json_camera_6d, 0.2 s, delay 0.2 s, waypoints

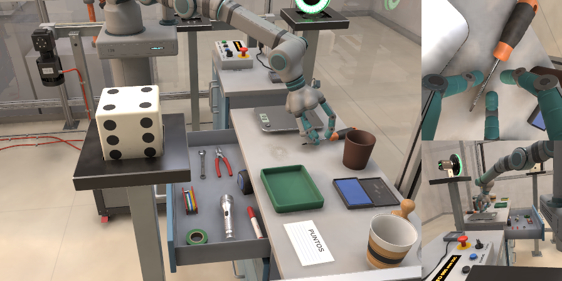R 353 -14 1213, 46 85 28, 25 18 -95, 31, tips 0 -25 179, 22 13 179, -22 13 179. Camera 836, -1 -83 -55
{"arm": {"position": [0.353, -0.014, 1.213], "rotation": [0.854, -0.503, 0.131, 0.251, 0.178, -0.952], "gripper": 0.031, "thumb": [0.000, -0.025, 0.179], "index": [0.022, 0.013, 0.179], "middle": [-0.022, 0.013, 0.179]}}

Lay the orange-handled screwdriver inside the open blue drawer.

{"arm": {"position": [0.353, -0.013, 1.214], "rotation": [0.854, -0.503, 0.131, 0.251, 0.178, -0.952], "gripper": 0.018, "thumb": [0.000, -0.019, 0.179], "index": [0.016, 0.009, 0.179], "middle": [-0.015, 0.009, 0.179]}}
